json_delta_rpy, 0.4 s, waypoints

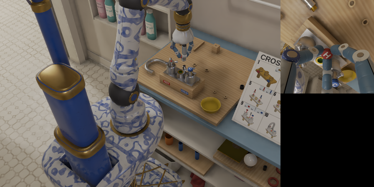R 440 11 892, 0 0 -100, 23 -97 -1, 15, tips 0 -16 146, 14 7 146, -13 8 146. Base. Camera -485 -652 1799, 49 52 -70, 65 -76 -10

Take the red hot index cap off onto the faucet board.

{"arm": {"position": {"x": 82.2, "y": -49.6, "z": -61.5}, "rotation": {"roll": -0.5, "pitch": -0.2, "yaw": 0.0}, "grip": 0.00, "thumb": {"thumb_x": 0.0, "thumb_y": 12.9, "thumb_z": -6.3}, "index": {"index_x": -16.6, "index_y": -9.4, "index_z": -9.6}, "middle": {"middle_x": 14.7, "middle_y": -8.1, "middle_z": -8.6}}}
